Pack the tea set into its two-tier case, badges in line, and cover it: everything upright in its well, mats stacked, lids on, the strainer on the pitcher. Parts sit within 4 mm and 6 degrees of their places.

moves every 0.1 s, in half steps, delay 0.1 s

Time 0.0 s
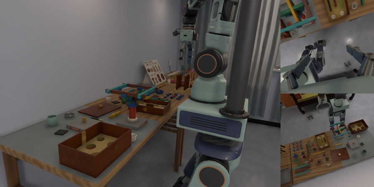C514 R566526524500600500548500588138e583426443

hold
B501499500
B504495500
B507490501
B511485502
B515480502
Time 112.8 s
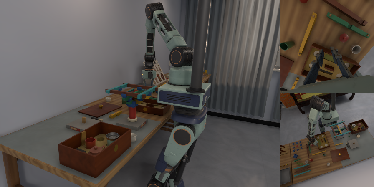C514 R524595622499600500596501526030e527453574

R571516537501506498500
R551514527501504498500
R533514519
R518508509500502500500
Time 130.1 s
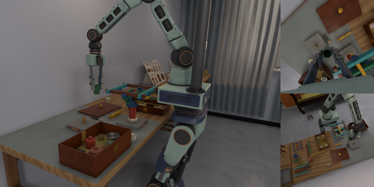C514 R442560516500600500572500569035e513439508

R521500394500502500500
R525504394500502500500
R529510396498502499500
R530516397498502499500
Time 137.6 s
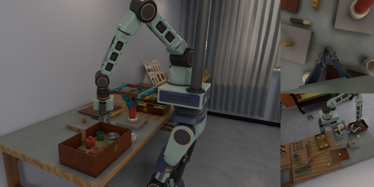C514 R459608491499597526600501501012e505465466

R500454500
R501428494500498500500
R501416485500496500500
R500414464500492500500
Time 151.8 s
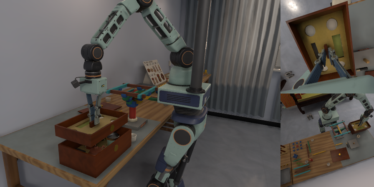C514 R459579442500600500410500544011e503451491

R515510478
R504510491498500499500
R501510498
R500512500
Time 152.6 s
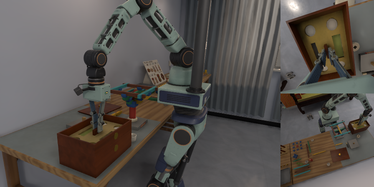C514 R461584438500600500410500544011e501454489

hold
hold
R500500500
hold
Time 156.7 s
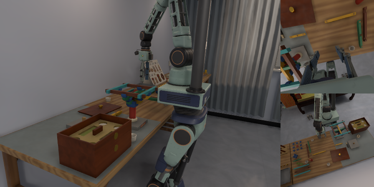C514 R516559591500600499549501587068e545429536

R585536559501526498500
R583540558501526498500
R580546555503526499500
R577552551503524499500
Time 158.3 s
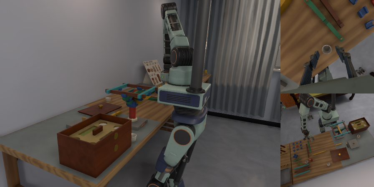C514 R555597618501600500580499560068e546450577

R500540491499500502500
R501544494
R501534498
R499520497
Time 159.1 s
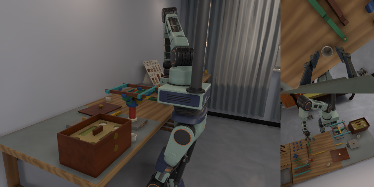C514 R555606616500600500580500560068e548455583

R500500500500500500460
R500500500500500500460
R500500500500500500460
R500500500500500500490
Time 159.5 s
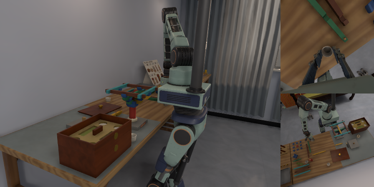C514 R555606616500600500580500560042e548455583

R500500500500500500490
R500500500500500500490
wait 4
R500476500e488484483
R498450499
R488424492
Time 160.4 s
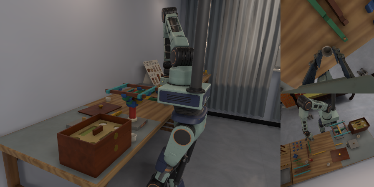C514 R555601616500600500580500560042e546452580

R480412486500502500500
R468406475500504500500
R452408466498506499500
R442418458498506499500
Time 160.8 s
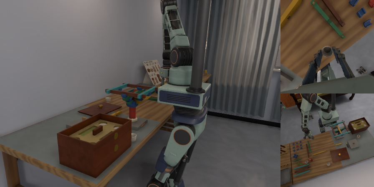C514 R548581611499600501582500558043e542439561

R433426454498506499500
R429434450498508499500
R424438445498508499500
R423446442500508500500
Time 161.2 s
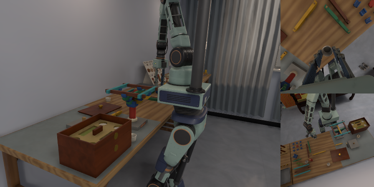C514 R535568602500600501584499554042e542431542

R421450439499508502500
R421454434499508502500
R423458434497510501500
R423464431497510501500
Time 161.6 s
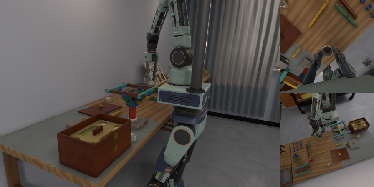C514 R516556586500600501588499548042e549427529

R423466429497510501500
R424468423499510502500
R429472423499510502500
R430474419499510502500
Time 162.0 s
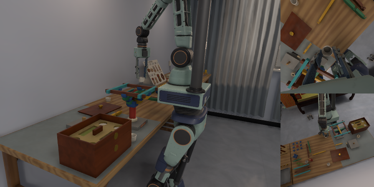C514 R500549570500600501591499541042e553426523

R432478416497510501500
R437482411497510501500
R440484408497510501500
R445486404499510502500
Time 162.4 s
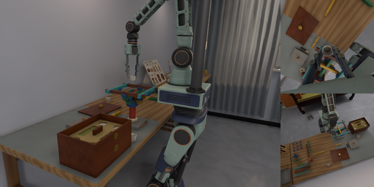C514 R486545551500600501594500534042e553426521

R450490402499510502500
R452492398499510502500
R456494398497510501500
R462498397497510501500
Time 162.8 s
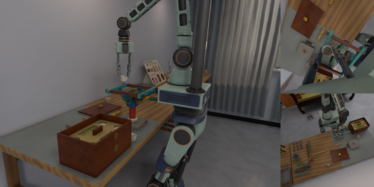C514 R477543531500600501596500528042e550426519

R466502397497510501500
R469506396498510499500
R472510393498510499500
R474514394499510502500
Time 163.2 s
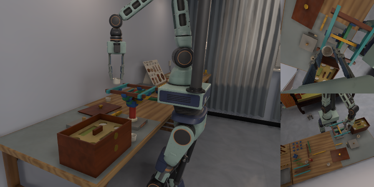C514 R470543509501600501598499521042e542427516

R477518393499510502500
R481526393497510501500
R483532398497508501500
R484542401499508502500
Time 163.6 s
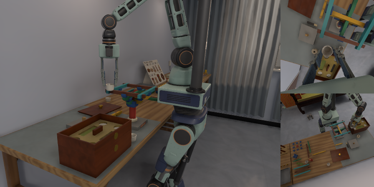C514 R465548485501600501599499514042e532430510

R484552405499508502500
R489568419497506501500
R491578437497506501500
R493582463
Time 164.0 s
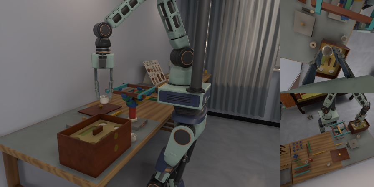C514 R462561466500600501600500508042e519437501

R498578486
R501562498
R501542503
R499522502
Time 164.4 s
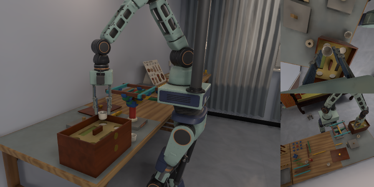C514 R462577463500600500600500507042e511443497

hold
hold
hold
R500508500
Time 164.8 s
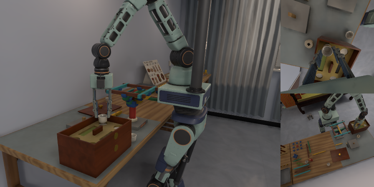C514 R462578463500600500600500507042e511443497

R499516502
R499516502
R502512501
R502512501
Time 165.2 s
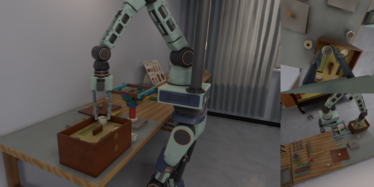C514 R462581463500600500600500507042e509444496

R500512500
R500508500
hold
hold
R500504500500500500510
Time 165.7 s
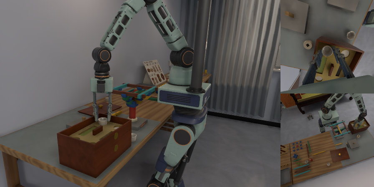C514 R462582463500600500600500507042e509445495

R500504500500500500507
hold
hold
R500486500
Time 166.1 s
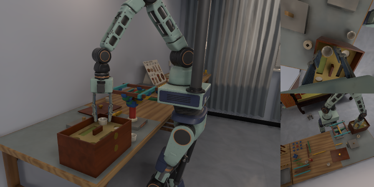C514 R462583463500600500600500507050e508445495

R500462500
R500436504
R501414512
R503408530502498501500
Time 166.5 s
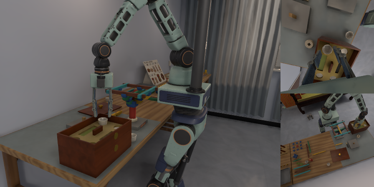C514 R462573464499600500600501507050e516439499

R504412555503494499500
R505428576503492499500
R506446592501492498500
R507460599503490499500
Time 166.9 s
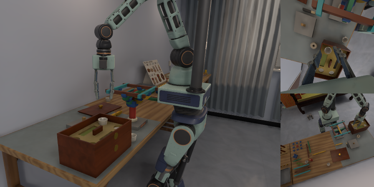C514 R463554479499600501599501512050e528432508

R508472606503490499500
R510482607503490499500
R510488607503488499500
R510492612504488500503
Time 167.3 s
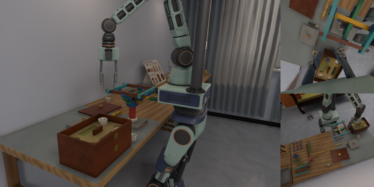C514 R465549500499600501598501520050e536429515

R511496610504490500503
R511500610504490500500
R511504610503490499500
R511506610503490499500
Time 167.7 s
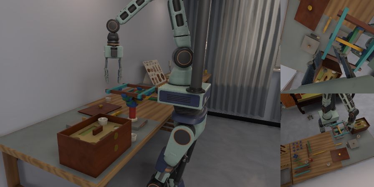C514 R467549524498600503596501528053e540428519

R513508611504488502500
R513512609504488502500
R516512608504490500500
R514514607504490500503
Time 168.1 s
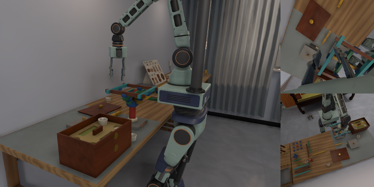C514 R470551548498600504594501535052e538428524

R514514607504490502500
R518516609502488501500
R518518609504488500500
R518520605504490500500
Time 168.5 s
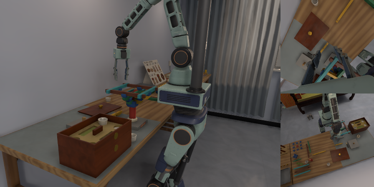C514 R473554572497600505590501543056e534431532

R520520605504490502500
R521522608504490502500
R521522606504490502500
R523522603502488501500
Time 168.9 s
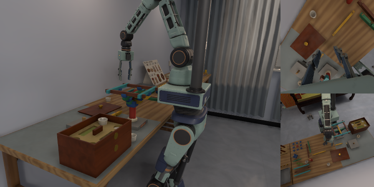C514 R478559597495600507586500551056e529435543

R524524605502488501500
R522526604504490502500
R523526603504490502503
R525526604504490502500
